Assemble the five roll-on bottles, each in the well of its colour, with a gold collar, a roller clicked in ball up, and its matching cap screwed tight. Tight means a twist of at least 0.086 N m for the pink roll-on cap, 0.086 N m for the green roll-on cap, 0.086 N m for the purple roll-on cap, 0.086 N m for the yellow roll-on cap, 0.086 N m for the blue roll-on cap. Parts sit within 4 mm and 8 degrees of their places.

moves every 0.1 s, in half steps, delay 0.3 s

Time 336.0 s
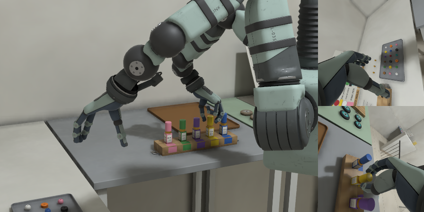C517 R543639673500600500598500482027t512520604i520558605m505559606r491533554e550545634 L469598515500600499592500461081t513510603i518411604m503411605r489410602e548513516

hold
hold
hold
R502498499t500502500i500498500m500498500
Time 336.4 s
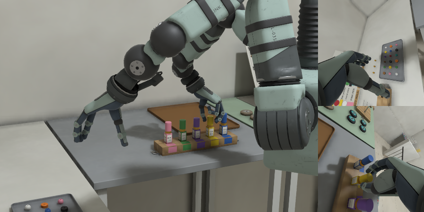C517 R543639674500600500599500488026t512520605i520558605m505559606r491534555e550545633 L469598516500600499592500461081t513510603i518411604m503411605r489410602e548513516

R500498500501502502500t500505500i500495500m500495500
Rm500495500
R502498499500502500500t500505500i500495500m500494500
Rt500505500i500495500m500494500
Rt500501500i500499500m500497500
R501500497500504500500t502513496i499494498m500495497r500500499
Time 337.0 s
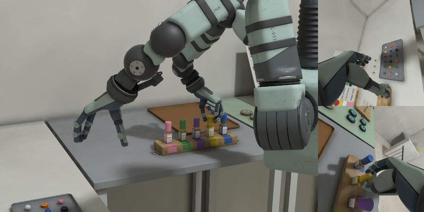C517 R543639674499600500599501487019t512524605i520555605m505555606r491534555e550545634 L469598516500600499592500461081t513510603i518411604m503411605r489410602e548513516

R501500497500516500500t503525489i498489495m500490494r500500497
R502500499500530500500t504527488i498487495m500489494
R502498499500538500500
R504498499500540500500t505527488i498486495m499487494r500500498
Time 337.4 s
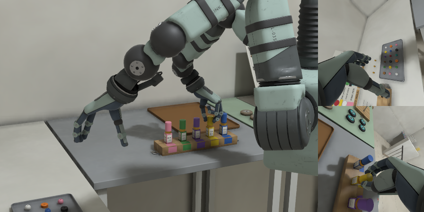C517 R543639674500600500599500485015t512524605i520553606m505552606r491534555e550545634 L469598515500600499592500461081t513510603i518411604m503411605r489410602e548513516

R503498497500540500500t507529486i497484494m499485492r500500498
R502498495501540502500m499484492r500500498
R502498495501538502500t510529486r500500498
R501498496500538500500t511528486i497486494m499485493r500501498
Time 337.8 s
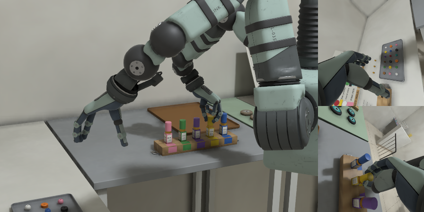C517 R543639674500600500592500461012t509527604i521552605m505553605r491534552e552548639 L469598516500600499592500461081t513510603i518411604m503411605r489410602e548513516

R499498496500540500500
R499498496500540500500t513527488i497488495m500486493r500501498
R501498496500540500500t513525489m501487494
R501498496500536500500t514524489r500501498
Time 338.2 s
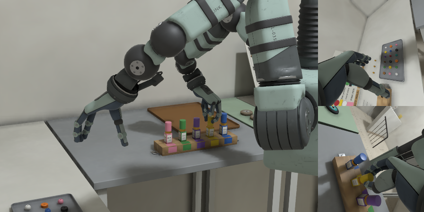C517 R543639673500600500578500438011t507528603i521550605m505552605r491534549e556550645 L469598516500600499592500461081t513510603i518411604m503411605r489410602e548513516

R501496497501524502500m499488494
Rt513523490m499490495
Rt514522490m499491495
R501498497m500492496
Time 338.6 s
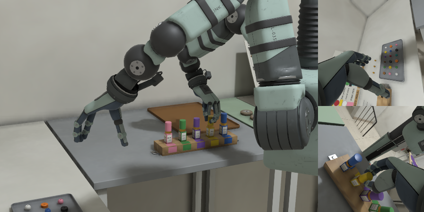C517 R542639673500600500558500418010t508529603i522552605m506550604r491535547e562552651 L469598516500600499592500461081t513510603i518411604m503411605r489410602e548513516

Rt511517494i497489496m500494497
R501498497500502500500t504506499i499496499m500498500
R503498497500504500500t499500500i500499500m500501500
Rt499499500i499500500
